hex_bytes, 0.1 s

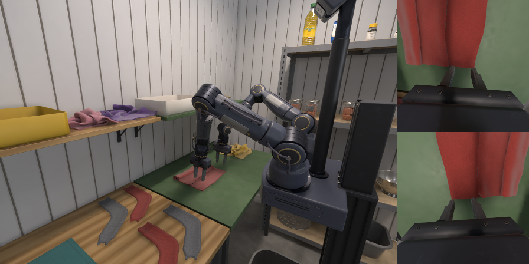R 149 513 1139, -6 100 4, -82 -7 57, 40. L 9 515 937, -5 100 4, 81 7 -58, 39. Base. Camera 585, 0 27 96, 100 -1 0

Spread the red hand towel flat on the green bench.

8027F0813800800800A2F7FE80680F7E980380BA43800800800
